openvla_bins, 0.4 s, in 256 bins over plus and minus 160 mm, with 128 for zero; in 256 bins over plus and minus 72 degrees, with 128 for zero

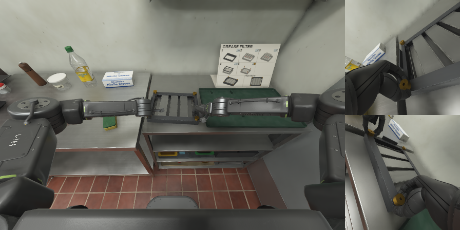R 141 15 661, -1 61 79, -49 -70 53, 26, tips 12 17 105, 20 56 106, 5 55 105, -8 33 55, -18 33 50. L -137 1 672, -1 61 80, 27 77 -58, 23, tips 12 -21 105, 20 -56 106, 5 -57 106, -8 -33 56, -18 -33 50. Base. Head 0 50. Camera 573, 0 -63 -77

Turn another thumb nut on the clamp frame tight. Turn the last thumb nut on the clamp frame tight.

128 128 128 128 128 128 13 130 146 122 126 119 125 128 120 124 128 128 126 128 128 127 129 128 128 128 141 143 14 130 111 123 128 137 125 127 136 125 128 128 126 129 128 126 128 128 128 128 128
